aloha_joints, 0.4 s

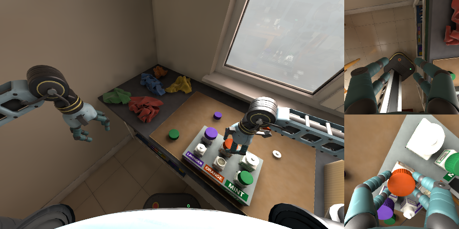R joints 54 77 -63 135 -101 90 64, 342 -259 107, 0 0 -100, -99 14 0, 40, tips 22 -27 130, 19 29 131, -19 28 131, -19 -28 131. L joints 81 81 -73 129 -86 97 1, 364 296 193, 0 0 -100, 68 -73 1, 51, tips 19 34 131, 19 -34 131, -19 -34 131, -19 34 131. Torso joints 637. Base. Head 0 51. Camera 129 0 582, 63 0 -78, 0 -100 0
[1.419, 1.416, -1.274, 2.259, -1.498, 1.692, 0.019, 0.46, 0.019, 0.034, 0.131, 0.019, -0.034, 0.131, -0.019, -0.034, 0.131, -0.019, 0.034, 0.131, 0.948, 1.338, -1.101, 2.356, -1.764, 1.565, 1.125, 0.36, 0.022, -0.027, 0.130, 0.019, 0.029, 0.131, -0.019, 0.028, 0.131, -0.019, -0.028, 0.131, 0.637, 0.000, 0.000, 0.000, -0.003, 0.888]

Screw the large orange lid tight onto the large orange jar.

[1.419, 1.416, -1.274, 2.259, -1.499, 1.692, 0.020, 0.46, 0.019, 0.033, 0.131, 0.019, -0.034, 0.131, -0.019, -0.034, 0.131, -0.019, 0.034, 0.131, 0.992, 1.343, -1.058, 2.369, -1.696, 1.618, 1.118, 0.46, 0.019, -0.034, 0.131, 0.019, 0.034, 0.131, -0.019, 0.034, 0.131, -0.019, -0.035, 0.131, 0.637, 0.000, 0.000, 0.000, -0.003, 0.888]
